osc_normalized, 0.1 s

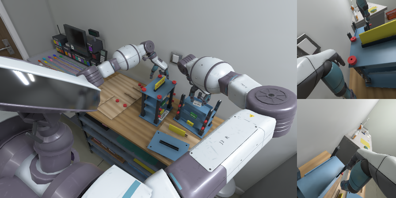R 776 -205 261, -2 2 -100, 7 -100 -2, 25, tips 22 27 153, 22 90 154, 9 55 79. L 940 132 203, -1 1 -100, -37 93 1, 74, tips 21 6 153, 21 -121 155, 9 -55 92. Base. Camera 16 -265 890, 66 34 -67, 50 -86 5

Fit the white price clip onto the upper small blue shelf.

[0.034, 0.003, -0.024, -0.005, 0.001, -0.111, 0.83, 0.000, 0.000, 0.000, 0.000, 0.000, 0.000, 0.000, 0.000, 0.000, 0.000, 0.000, 0.000, 0.000, 0.000, 0.000, -0.24, 0.000, 0.000, 0.000, 0.000, 0.000, 0.000, 0.000, 0.000, 0.000, 0.000, 0.000, 0.000]
